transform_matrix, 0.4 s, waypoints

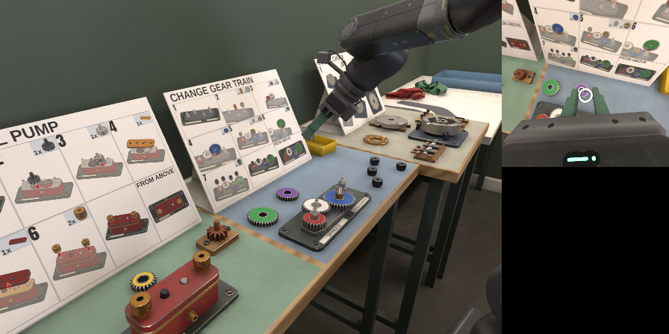R 559 -85 175, 54 27 -79, 46 -89 0, 26. Camera 57 524 442, 69 -59 -42, -65 -76 -1
matrix: 0.705 0.456 0.543 0.559 0.364 -0.890 0.275 -0.085 0.608 0.004 -0.794 0.175; gripper: 0.026

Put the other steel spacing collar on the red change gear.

matrix: 0.653 0.560 0.509 0.458 0.443 -0.828 0.343 0.010 0.614 0.001 -0.789 0.108; gripper: 0.000
